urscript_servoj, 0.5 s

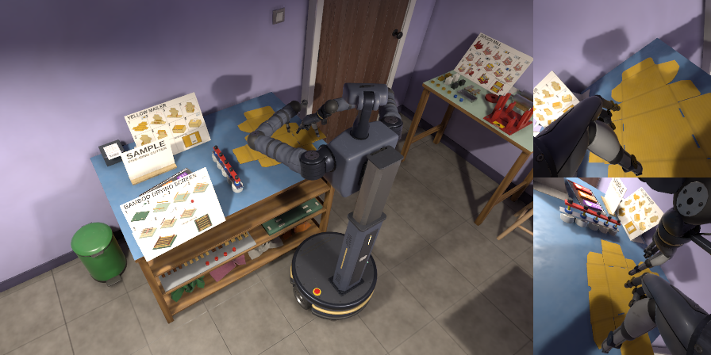R joints 80 44 -88 123 59 -60 41, 461 -55 984, 0 0 -100, 71 70 0, 72, tips 15 -12 123, 15 106 124, 6 44 75, -10 40 67, -21 39 60. L joints 79 20 -85 93 43 -88 83, 599 30 982, 0 0 -100, -98 -18 0, 71, tips 15 12 123, 16 -104 124, 6 -43 74, -10 -40 66, -22 -39 59. Torso joints 724. Base. Camera -803 984 2397, 58 -35 -74, -52 -85 0
servoj([1.3964, 0.7648, -1.5280, 2.1440, 1.0238, -1.0512, 0.7071]) # right
rq_move(64) # right
set_thumb([0.015, -0.012, 0.123]) # right
set_index([0.015, 0.106, 0.124]) # right
set_middle([0.006, 0.044, 0.075]) # right
set_ring([-0.010, 0.040, 0.067]) # right
set_little([-0.021, 0.039, 0.060]) # right
servoj([1.3846, 0.3417, -1.4755, 1.6237, 0.7562, -1.5306, 1.4467]) # left
rq_move(67) # left
set_thumb([0.015, 0.012, 0.123]) # left
set_index([0.016, -0.104, 0.124]) # left
set_middle([0.006, -0.043, 0.074]) # left
set_ring([-0.010, -0.040, 0.066]) # left
set_little([-0.022, -0.039, 0.059]) # left
set_torso([0.724])
set_base([0.000, 0.000, 0.0000])

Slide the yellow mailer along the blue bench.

rq_move(65) # right
set_middle([0.006, 0.043, 0.074]) # right
set_little([-0.020, 0.038, 0.061]) # right
servoj([1.3556, 0.4400, -1.4739, 1.6175, 0.8215, -1.2397, 1.0711]) # left
set_index([0.016, -0.105, 0.124]) # left
set_ring([-0.010, -0.040, 0.067]) # left
set_little([-0.021, -0.039, 0.059]) # left
set_base([0.000, 0.000, 0.0001])
